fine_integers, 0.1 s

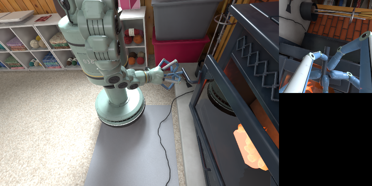R 110 459 655, -44 86 -26, 53 48 70, 9, tips 0 0 192, 15 -5 133, 9 13 133, -9 13 133, -15 -5 133. Camera 644 325 1130, -63 -13 -77, -9 99 -10
11043,45851,65505,-3032,-20281,-12825,885,0,17,19154,1517,-493,13287,932,1283,13265,-932,1282,13267,-1518,-493,13287

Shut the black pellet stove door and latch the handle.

10042,48816,65537,-3481,-20188,-13165,883,0,-1,19167,1514,-527,13279,906,1310,13257,-907,1311,13260,-1514,-527,13279
